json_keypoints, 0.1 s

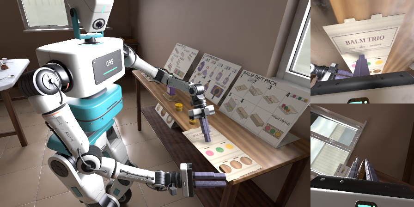R 645 -40 4, 96 24 14, 18 -19 -97, 24. L 560 186 19, 37 -36 -85, 72 70 1, 0. Base. Camera 572 -641 628, -30 83 -46, 94 34 1
{"right": {"points": [529.6, -68.4, -11.9, 641.1, -36.0, 25.7, 649.1, -44.3, -17.0]}, "left": {"points": [515.4, 229.2, 121.0, 567.2, 192.6, 18.7, 552.8, 178.6, 18.4]}, "base": [0.0, 0.0, 0.000]}

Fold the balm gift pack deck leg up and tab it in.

{"right": {"points": [539.0, -68.6, -12.3, 652.5, -37.4, 13.2, 656.1, -41.2, -6.3]}, "left": {"points": [512.4, 228.0, 112.0, 561.3, 191.7, 8.1, 546.9, 177.8, 8.1]}, "base": [0.1, 0.0, 0.000]}
